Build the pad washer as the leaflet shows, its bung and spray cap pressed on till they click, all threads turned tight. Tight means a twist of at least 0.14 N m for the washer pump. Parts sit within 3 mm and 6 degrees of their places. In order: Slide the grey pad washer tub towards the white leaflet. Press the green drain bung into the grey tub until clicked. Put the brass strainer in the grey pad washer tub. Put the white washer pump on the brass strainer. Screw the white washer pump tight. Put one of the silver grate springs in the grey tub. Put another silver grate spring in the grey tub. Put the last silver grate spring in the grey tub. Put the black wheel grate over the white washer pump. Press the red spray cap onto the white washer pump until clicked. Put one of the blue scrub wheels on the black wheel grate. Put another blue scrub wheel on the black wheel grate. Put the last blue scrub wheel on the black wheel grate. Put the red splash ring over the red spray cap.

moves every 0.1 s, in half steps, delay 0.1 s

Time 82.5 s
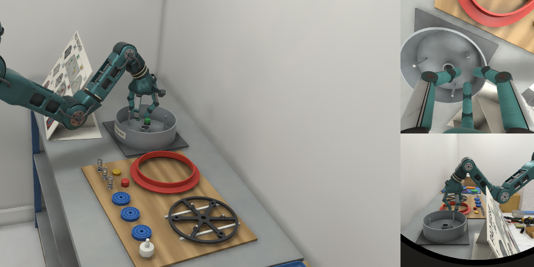C528 R475701644499600499406499466028t500477652i519511652m481511652e422684602

R500458500e500460502
R500450498e502454502
R500450498e502454502
R500458500e500456502
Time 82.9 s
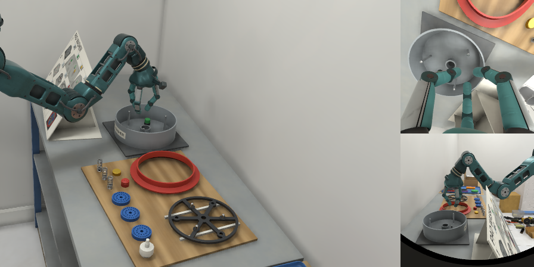C528 R475690644499600499406499466028t500477652i519511652m481511652e423675602

R500472500e496464498
R500488500
hold
R500500500
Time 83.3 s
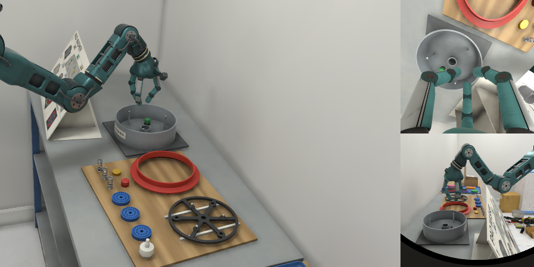C528 R474687644499600499406499466028t500477652i519511652m481511652e422670602

hold
hold
R495498486498506500500t500497500i503502500m497502500
R490500471498516502500t500495500i504503500m496502500
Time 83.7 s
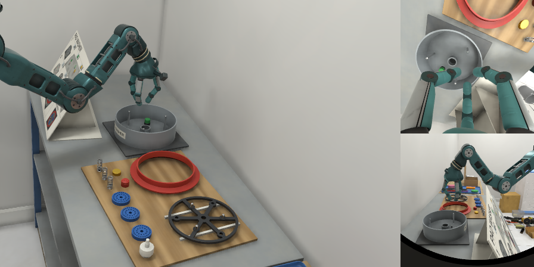C528 R474687643499600499406499466028t500477652i519511652m481511652e422671602

R485502451500528502500
R484508431500536498500
R489524413506546492500
R494542402513552485500
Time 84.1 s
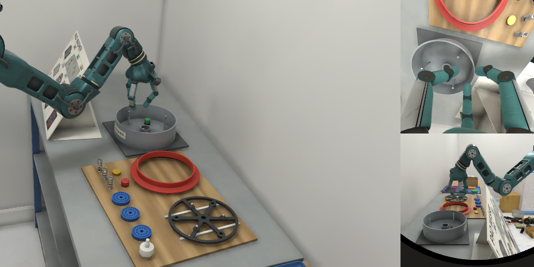C528 R471688631500600500401500489037t500473652i523513652m477513652e419678595

R500556394515554481500
R501564390513554481500
R490556390504552496500
R474542395497550512500
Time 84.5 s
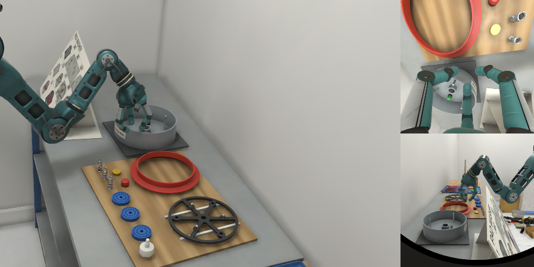C528 R471700608514599508405511530037t500473652i523514652m477513652e408692579

R467534414493542518500
R466530434491532521500
R476528459493520516500
R487524479495512510500
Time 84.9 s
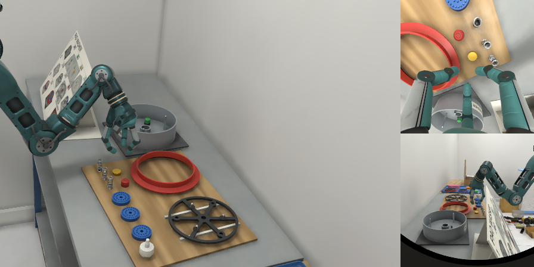C528 R464708590503600501417502556037t500473652i523514652m477513652e406695573

R494514492
R500504498
hold
hold
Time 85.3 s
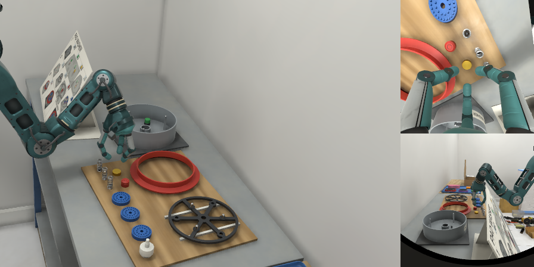C528 R463710588500600499419500559037t500473652i523514652m477513652e406695573

R500516502
R500536502
R498552502
R498560502502500500500
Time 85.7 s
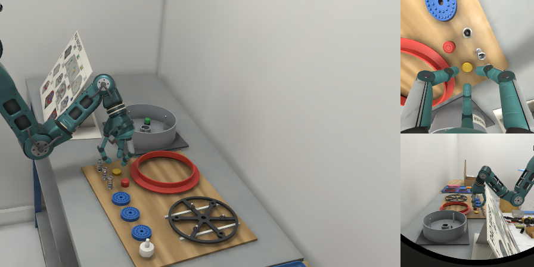C528 R463717588500600499419500559037t500473652i523514652m477513652e402697571

R500552502
R500538500
R500520500
hold
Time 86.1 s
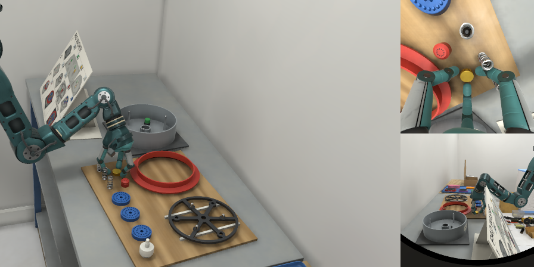C528 R463726589500600500419500559037t500473652i523514652m477513652e399699569

hold
Rt500502500i499499500m501499500
Rt500507500i494496500m506496500
Rt500501500i499499500m501500500
Rt500504499i495497498m505497498
Rt500507497i490494496m509495496
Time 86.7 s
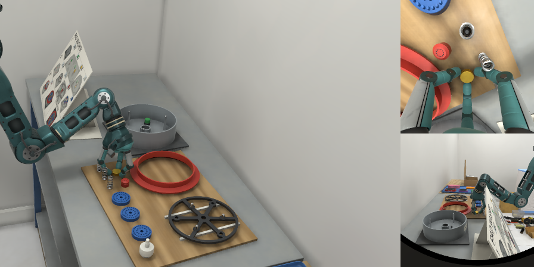C528 R463726589500600500419500559030t500476652i520512652m480512652e399699569

Rt500509497i489494496m511494496
hold
hold
R500498500
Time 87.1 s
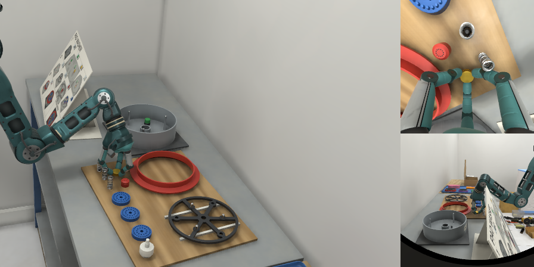C528 R463726589500600500419500559022t500480651i516509651m484509651e399699569

R500486500
R500468500
R500446500
R500432500
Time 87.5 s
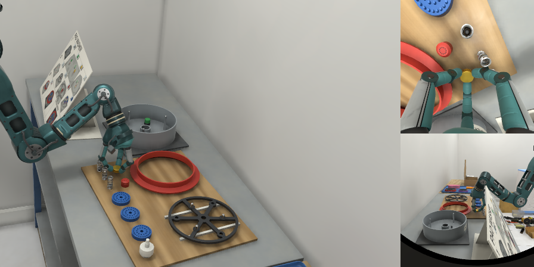C528 R463719589500600500419500559022t500480651i516509651m484509651e401697570

R506428506500496498500
R511434511502490494500
R519452523503482488500
R530468534505474484500
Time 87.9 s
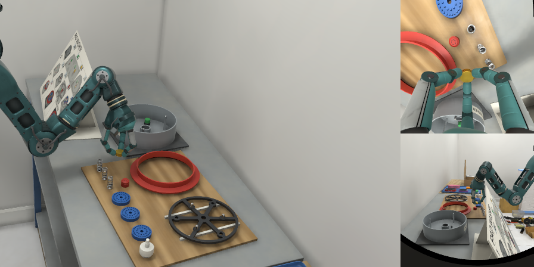C528 R466705591505600502415503553022t500480651i516509651m484509651e407694574

R535476548507470480500
R533482558507474482500
R516490567502490496500
R498496572497504512500
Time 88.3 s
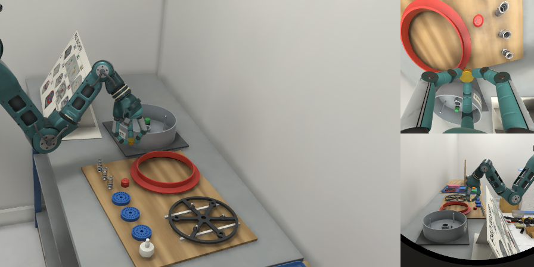C528 R472701604514599507408511538022t500480651i516509651m484509651e409692579

R500500568493494518500
R509500556491478517500
R514500541493472510500
R516500529496474506500
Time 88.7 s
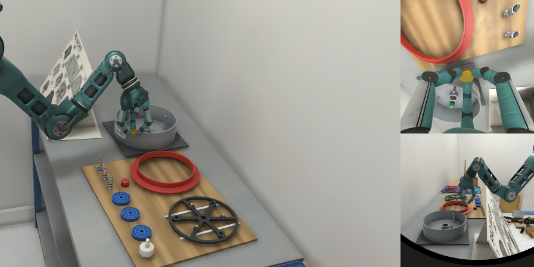C528 R473701616502600501404502527022t500480651i516509651m484509651e415685588

R513500521498480502500
R509500514498488502500
R504498508500494500500
hold
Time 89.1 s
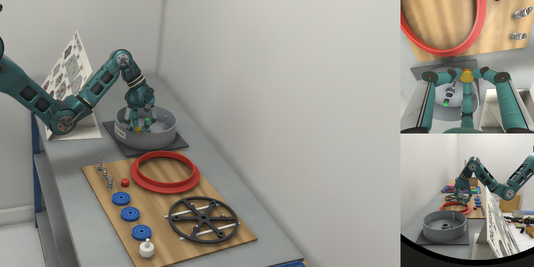C528 R475701620500600500401500516022t500480651i516509651m484509651e417683589

hold
hold
hold
R501500510500496502500
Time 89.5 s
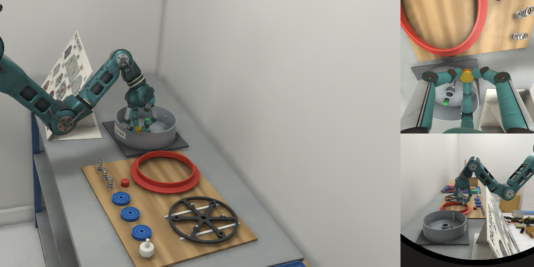C528 R475701620501600500401501516022t500480651i516509651m484509651e417684589

R501500524500490502500
R505498544500484500500
R508496562500478500500
R509496580500474500500
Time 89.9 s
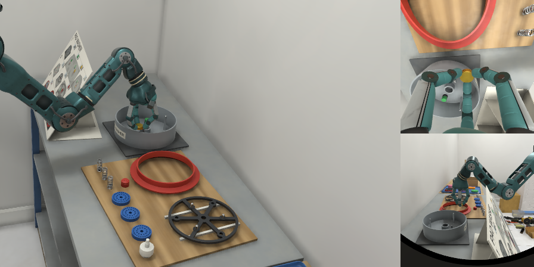C528 R476701629500600500400500504022t500480651i516509651m484509651e418680593

R511496591502470500500
R512500595502466500500
R512504593502468500500
R509514580502474498500
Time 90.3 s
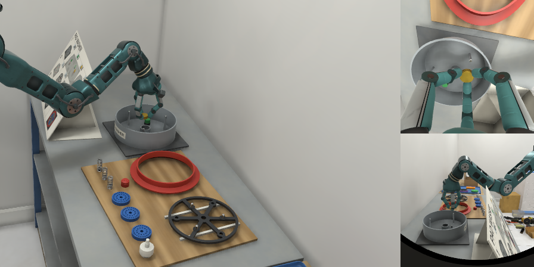C528 R478701649499600500402499481022t500480651i516509651m484509651e421671602

R506524562502478498500
R504528538502486500500
R503524518502494500500
R502514506
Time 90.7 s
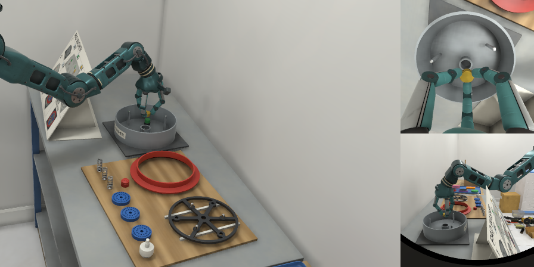C528 R479707659499600500405499470022t500480651i516509651m484509651e421667606

Rt500505498i493495496m507495496
hold
hold
R500512500
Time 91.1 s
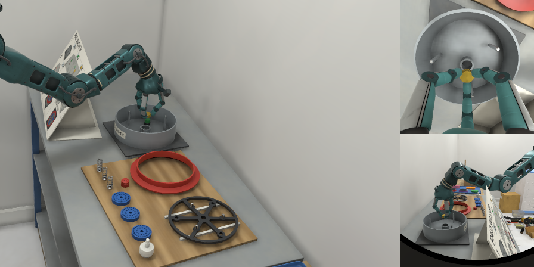C528 R480707659500600500405500470022t500479651i516509651m484509651e421668606

R500526500
R500536500500498498500
R500540500
R498536500
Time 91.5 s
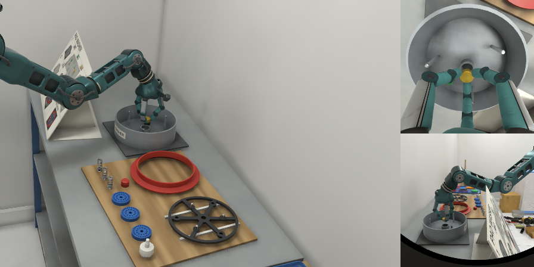C528 R480715659500600500405500469022t500479651i516509651m484509651e420670605

R498526500i494495497m507495496
R500518500i494495497m507495496
R502510500i494495497m507494497
R500506498i494495497m507494497
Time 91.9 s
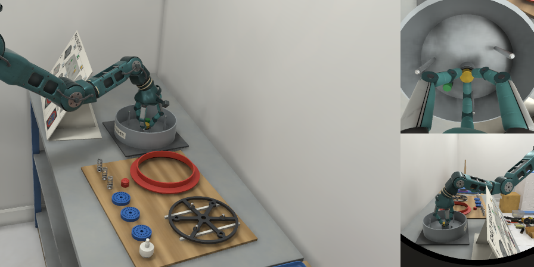C528 R479719659500600500405500469022t500479651i516509651m484509651e419671604

Ri494495497m507494497
Ri494495497m507494496
Ri494495497m507494496
Rt500504499i495496498m505496497
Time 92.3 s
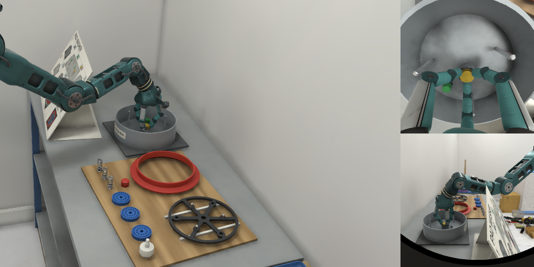C528 R479719659500600500405501469022t500479651i516509651m484509651e419671604

R500498500t500501499i498499499m502499499
R500496500t500499500i501500500m499500500
Rt500499500i501501500m499501500
R500494500t500498500i502501500m498501500
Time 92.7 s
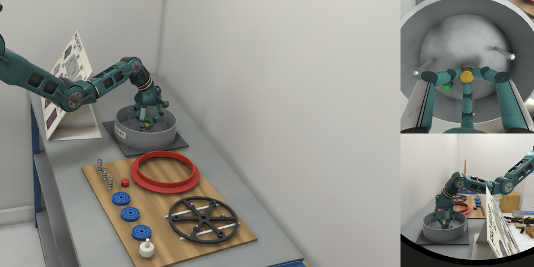C528 R479719659500600500405501469025t500478651i518510651m482510651e419671604

R500484500t500498500i502501500m498501500
R500470500t500494500i505503500m494503500
R500450500t500493501i507504501m492505501
R502436496t500493501i507504501
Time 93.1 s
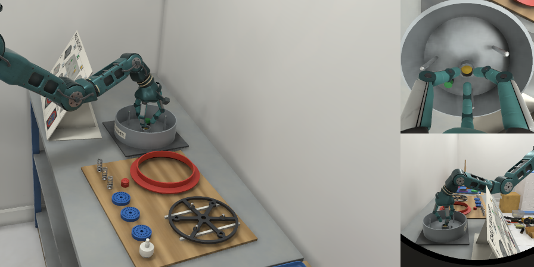C528 R479710659501600501405501469038t500472652i523513652m476514652e420670605

R503434476498506500500i505503501m495503501
R505442448498512500500
R509460415500520502500
R511478387500526502500i501501500
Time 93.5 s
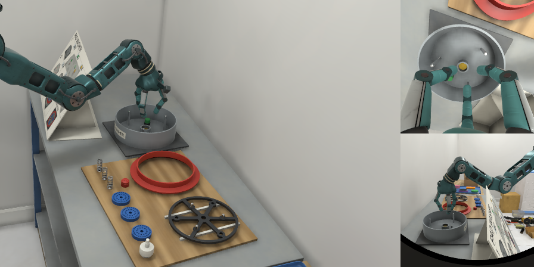C528 R481700648501600500403501478045t500469652i527515652m473516652e422671601

R513492373498530500500
R514502369498530500500
R514506367498530502500
R514506367498530502500
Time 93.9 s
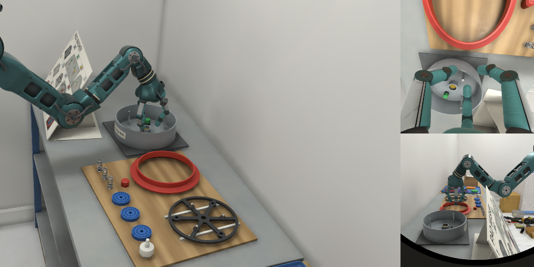C528 R483699619500600500400500500046t500469652i527516652m473516652e422680588

R514504369498530500500
R514504369498530500500
R514504369498530500500
R512506369500530500500
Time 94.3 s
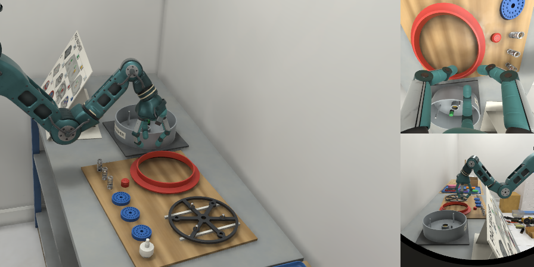C528 R487700590500600500403500523046t500469652i527516652m473516652e423685575

R512506369500530500500
R514504371498530500500
R514504371498530502500
R512504369498530502500
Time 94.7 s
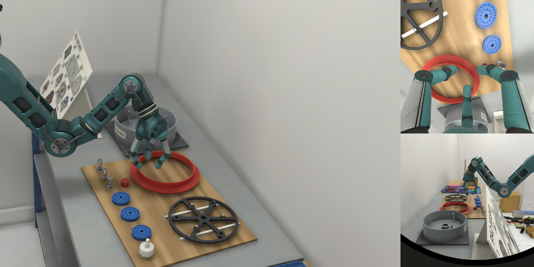C528 R489701561500600500411500545046t500469652i527516652m473516652e425687562

R512504369498530500500
R514504369498530498500
R514504371498530498500
R513504373500530500500
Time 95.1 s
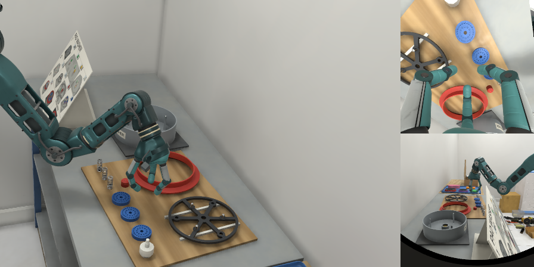C528 R492702532500600500423500564046t500469652i527516652m473516652e427685549

R513506375500528500500
R513512383498526500500
R508522403498522500500
R506528428498518498500
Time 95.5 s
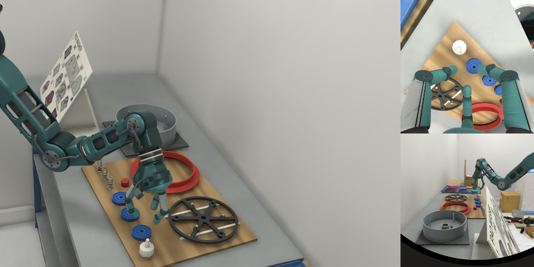C528 R495705507499600501437499578046t500469652i527516652m473516652e430681537

R505530456498510498500
R503526480498504500500
R502516494
hold
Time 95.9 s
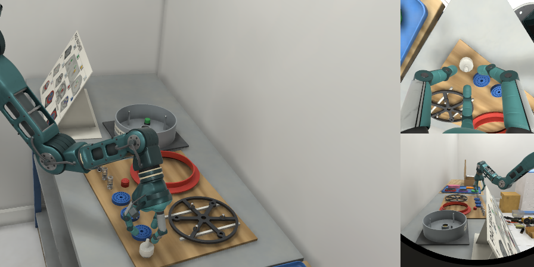C528 R495710501499600500442500581046t500469652i527516652m473516652e429681535

hold
hold
R500500500500496498500
R500504498500490498500
R500510496500486500500
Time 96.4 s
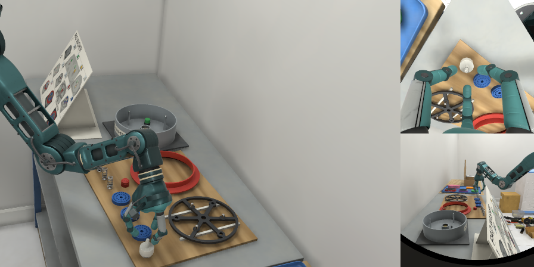C528 R496711500500600500440500580046t500469652i527516652m473516652e429681535

R498520496500486500500
R498538498
R500550500
R500546500
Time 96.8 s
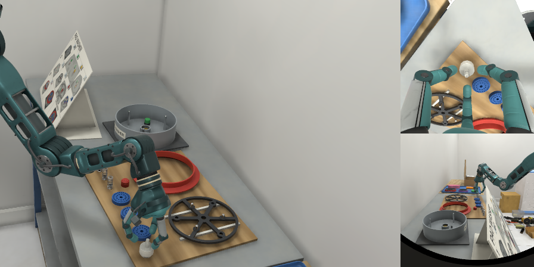C528 R495717500500600500434500575046t500469652i527516652m473516652e426684535

R500534500
R500516500
hold
R500500502
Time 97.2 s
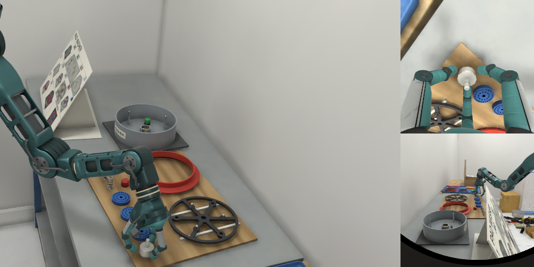C528 R495723500500600500434500575046t500469652i527516652m473516652e425685535

hold
Rt500503500i498499500m502499500
Rt500505500i493496500m504498500
Rt500505500i492495500
Rt500505500i496498500m504498500
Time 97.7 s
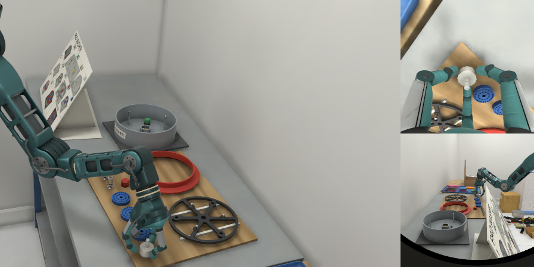C528 R495723500500600500434500575038t500473652i523513652m476514652e425685535

Rt500505500i496498500m504498500
Rt500500499i501500500m504498500
Rt500504498i493496498m505497498
Rt500509496i488493494m510494495
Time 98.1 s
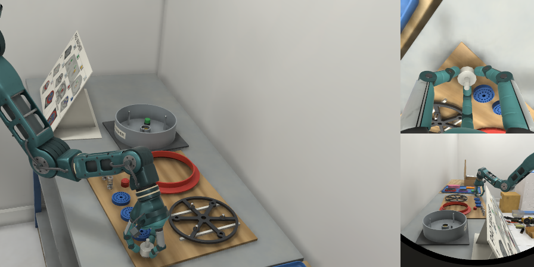C528 R495723500500600500434500575035t500474652i522513653m478513653e425685535

R500498500t500510497i487492494m511494495
R500486500
R500470500i489493495
R500450500
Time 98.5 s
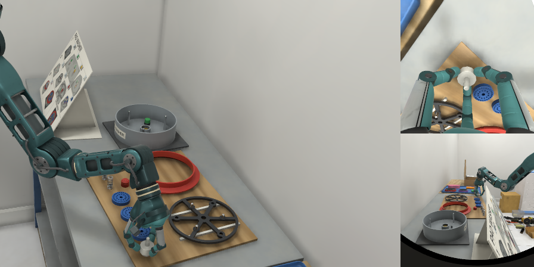C528 R495720500500600500434501575033t500475652i520512652m478513652e425684535

R500434500500498500500
R500426504
R499428514500496500500
R495438544500490500500
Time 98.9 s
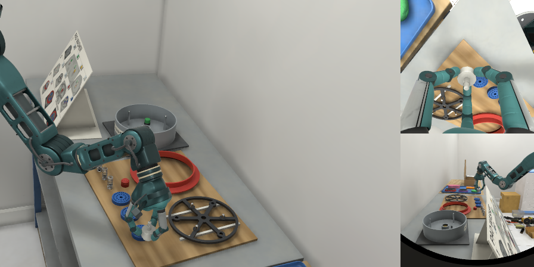C528 R495705501501600500433501574033t500475652i520512652m478513652e429680534

R493452579500482502500
R490472605500474502500t500510496i488493494m511494495
R487486621500470500500t500511495i487492493m513493494
R485494627502468500500t500512495i485491493m514492493
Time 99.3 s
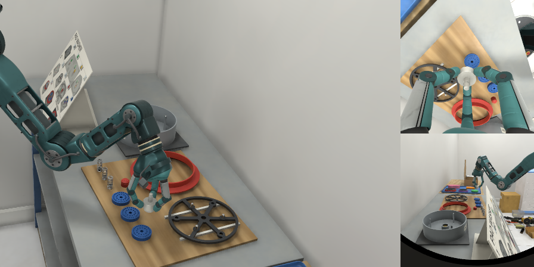C528 R493697523501600499420501561032t500475652i520512652m478513652e429683543

R487498627502468502500t500513495i484490492m515491493
R487502627502468502500i485490492
R487500627500468500500i485490492
R487500627500470500500
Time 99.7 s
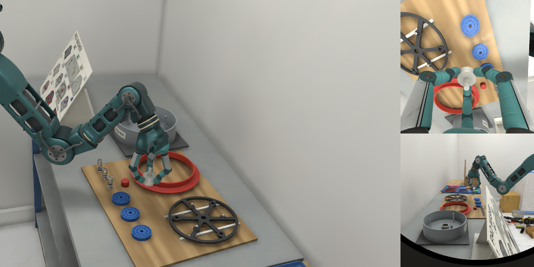C528 R490697551501600499408501539032t500475652i520512652m478512652e427686556

R487500627502470502500
R487500627502468502500
R487498627502468500500
R487498627502470500500
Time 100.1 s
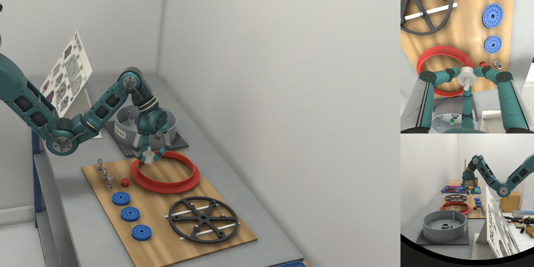C528 R487697579500600500401500516032t500475652i520512652m478512652e425686569

R487498627502470500500
R487500627500468500500
R487500625500468500500
R487498625502468500500
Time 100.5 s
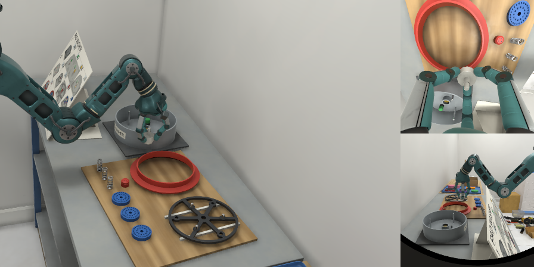C528 R485697607500600499400500492032t500475652i520512652m478512652e423682582

R487498627502468500500
R487498627502470500500
R489500625502470500500i485490493
R489504619502470500500i485490493
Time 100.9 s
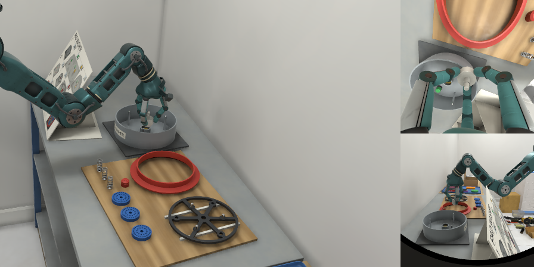C528 R482697635500600500405500469032t500475652i520512652m478512652e423675595

R489508611502472500500i485490492
R491518591502478500500i485490492
R494526568502484498500i485490492
R496528542502490498500i485490492
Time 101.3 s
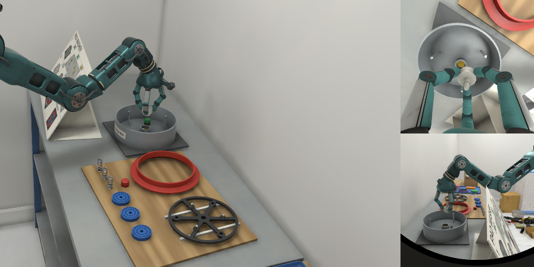C528 R479701656500600499412499452032t500475652i520512652m478512652e422669604

R499524522502494500500i485490492
R502514506i485490492
R502504500i485490492
Ri485490492
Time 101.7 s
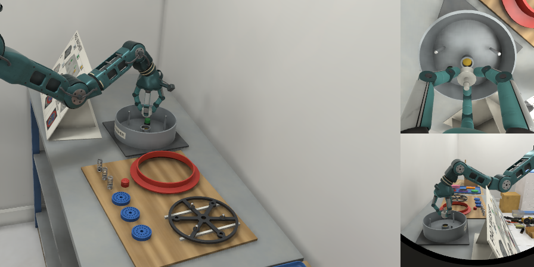C528 R479704659500600500413500450032t500475652i520512652m478512652e422668605

Ri485489492
R500502500i485489492
R500514498i485489492
R502530498i485489492
R502540498i485489492
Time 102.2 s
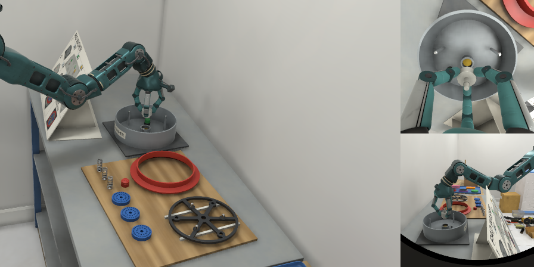C528 R479706659500600500413500450032t500475652i520512652m478512652e421669604

R500544498i485489492
R500536498500500498500i485489492
R500524500i485489492
R500516500i485489492
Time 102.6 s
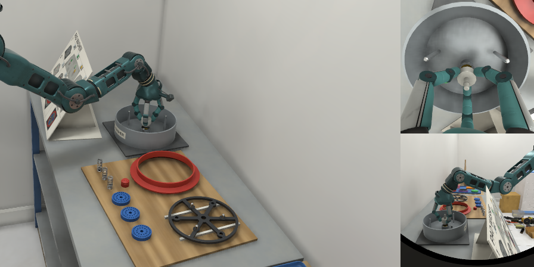C528 R480715659500600500413500450032t500475652i520512652m478512652e420672603

R500512500i485489492
Ri485489492
Ri486489492
Ri485489492
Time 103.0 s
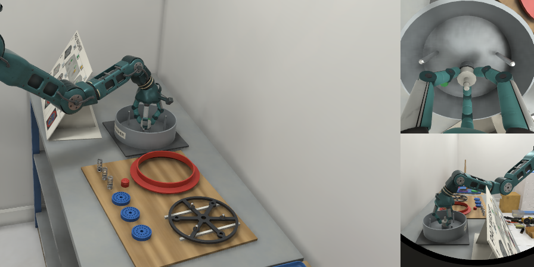C528 R480717659500600500413500450032t500475652i520512652m478513652e420672602

Ri486489492
Ri486489492
Ri486489492
R502498498i486489493
Ri486489493
Ri486489493
Ri486489492
Ri486489492
Ri486489492
R502498498500512500500i486489493
R502498498500534500500i486489493
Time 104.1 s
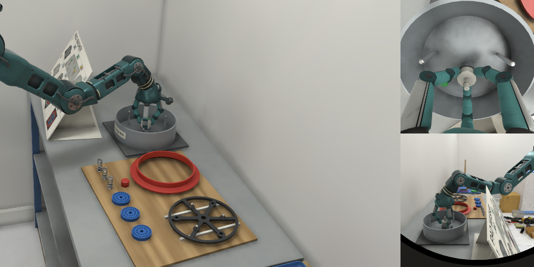C528 R480717659500600500412500453032t500475652i520512652m478513652e420672603

R502498500500554500500i486489493
R502498500500570500500i486489493
R502498498500574500500i486489492
R502498498500568500500i486489492
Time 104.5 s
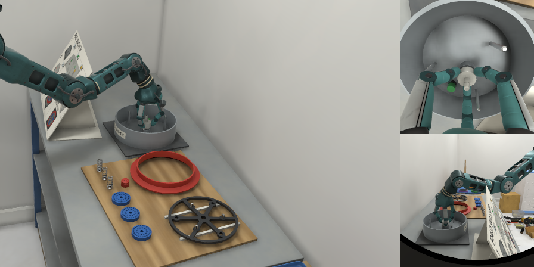C528 R479717659500600501400500499032t500475652i520512652m478513652e420667608

R502498498498548500500i486489492
R504498498498522500500i486489492
Ri486488492
Ri485488492
